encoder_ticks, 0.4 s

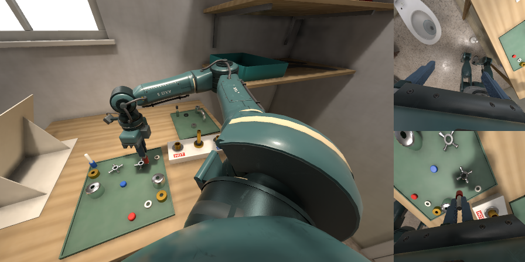R joints 108 61 -109 114 -84 83 21, 415 -272 943, 1 0 -100, 50 -86 1, 11. L joints -5 125 38 118 -45 96 -136, 307 281 1163, 0 0 -100, 0 -100 0, 110. Torso joints 365. Base. Head -61 38. Camera 72 -75 1305, 39 -69 -61, -87 -49 0
3273,2741,805,3344,1091,2993,2288,11,1986,3467,2475,3388,1533,3143,500,110,365,0,0,2048,1360,2479

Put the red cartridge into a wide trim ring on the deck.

3307,2921,824,3361,1079,3074,2137,0,1986,3467,2475,3388,1532,3143,500,110,364,0,0,2048,1360,2479
